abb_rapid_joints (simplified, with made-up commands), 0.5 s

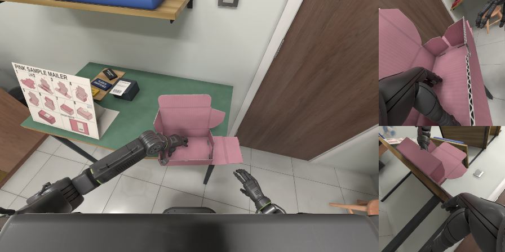R joints -37 31 -12 90 -1 31 17, 287 -233 720, 58 28 -77, 69 34 64, 81, tips 12 -9 103, 18 84 106, 3 87 105, -10 87 102, -23 84 88. L joints 19 34 -54 105 36 -51 -2, 415 53 792, 2 -2 -100, -59 81 -2, 81, tips 12 10 103, 18 -85 105, 3 -89 104, -11 -90 102, -24 -88 86. Torso joints 780. Base. Head 0 56. Camera 117 0 1439, 56 0 -83, 0 -100 0
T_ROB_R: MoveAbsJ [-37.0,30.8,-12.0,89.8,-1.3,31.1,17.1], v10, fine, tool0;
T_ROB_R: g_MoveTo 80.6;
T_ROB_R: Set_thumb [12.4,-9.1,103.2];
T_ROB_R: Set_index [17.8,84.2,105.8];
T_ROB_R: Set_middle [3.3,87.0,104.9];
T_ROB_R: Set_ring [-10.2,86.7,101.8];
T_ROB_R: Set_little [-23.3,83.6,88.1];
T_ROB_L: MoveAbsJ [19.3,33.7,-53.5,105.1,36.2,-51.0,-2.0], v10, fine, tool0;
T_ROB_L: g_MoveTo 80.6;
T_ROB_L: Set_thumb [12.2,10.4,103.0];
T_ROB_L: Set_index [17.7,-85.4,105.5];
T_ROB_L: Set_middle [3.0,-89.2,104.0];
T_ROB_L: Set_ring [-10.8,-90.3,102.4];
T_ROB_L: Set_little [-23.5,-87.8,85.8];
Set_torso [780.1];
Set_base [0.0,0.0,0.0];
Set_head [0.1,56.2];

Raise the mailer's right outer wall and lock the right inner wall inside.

T_ROB_R: MoveAbsJ [-31.6,38.9,-14.6,94.9,-0.3,24.4,23.6], v100, fine, tool0;
T_ROB_R: g_MoveTo 60.4;
T_ROB_R: Set_thumb [12.5,8.1,105.2];
T_ROB_R: Set_index [17.8,75.2,106.3];
T_ROB_R: Set_middle [3.3,77.3,105.0];
T_ROB_R: Set_ring [-10.2,79.3,102.0];
T_ROB_R: Set_little [-23.7,79.8,89.8];
T_ROB_L: MoveAbsJ [19.3,33.3,-54.0,103.4,36.6,-50.6,-2.7], v20, fine, tool0;
T_ROB_L: Set_thumb [12.4,9.0,103.8];
T_ROB_L: Set_index [17.7,-87.8,104.6];
T_ROB_L: Set_middle [3.0,-89.1,105.1];
T_ROB_L: Set_ring [-10.7,-89.7,102.3];
T_ROB_L: Set_little [-23.8,-87.5,85.5];
